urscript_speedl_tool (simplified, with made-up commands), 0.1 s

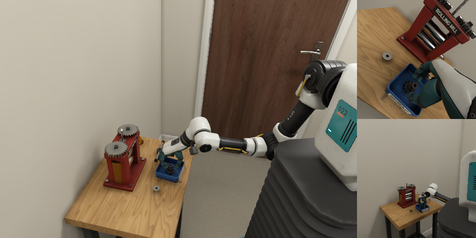R 1 747 730, 0 100 0, -100 0 8, 33, tips 15 23 124, 24 71 125, 6 71 125, -10 39 64, -22 40 57. Base. Camera 789, 3 57 82, 100 -4 0

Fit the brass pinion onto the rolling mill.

speedl(in_tool([0.001, 0.006, -0.121, 0.00, 0.00, 0.00]), a=5)
rq_move(166)
set_thumb([0.000, 0.000, 0.000])
set_index([0.000, 0.000, 0.000])
set_middle([0.000, 0.000, 0.000])
set_ring([0.001, -0.001, 0.014])
set_little([0.000, 0.000, 0.000])
set_base([0.000, 0.000, 0.00])
